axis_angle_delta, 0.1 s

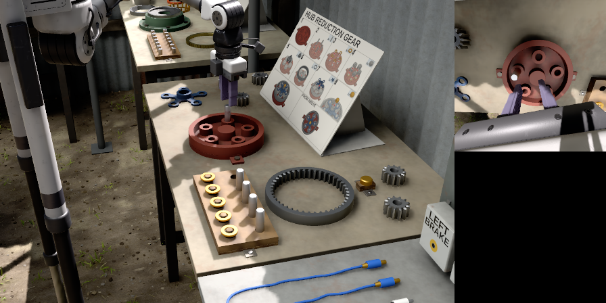R 615 -95 116, 0 0 -100, 0 -100 0, 34. Base. Camera -37 -1267 726, 42 76 -50, 87 -49 -1

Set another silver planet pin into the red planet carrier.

position: -2.5 -5.4 0.4; rotation: 0.72 0.69 -0.07 0.4; gripper: 3.7
base: 0.0 0.0 0.0
